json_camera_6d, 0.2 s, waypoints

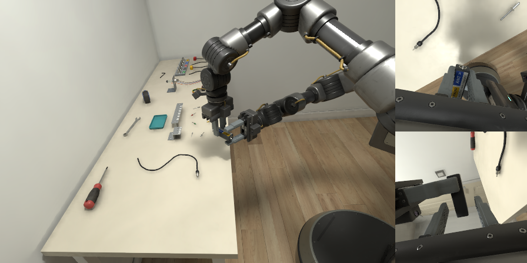R 111 16 784, -84 40 -37, 12 81 58, 50. L 81 -4 807, 12 80 58, 74 -46 48, 24. Camera 606, -13 -81 -58
{"right": {"position": [0.111, 0.016, 0.784], "rotation": [-0.528, -0.441, 0.726, 0.123, 0.806, 0.580], "gripper": 0.050}, "left": {"position": [0.081, -0.004, 0.807], "rotation": [-0.658, -0.373, 0.654, 0.743, -0.464, 0.483], "gripper": 0.024}}

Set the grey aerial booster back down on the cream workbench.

{"right": {"position": [0.122, 0.010, 0.790], "rotation": [-0.525, -0.442, 0.727, 0.124, 0.805, 0.580], "gripper": 0.050}, "left": {"position": [0.067, 0.012, 0.790], "rotation": [-0.597, -0.408, 0.690, 0.792, -0.433, 0.429], "gripper": 0.001}}
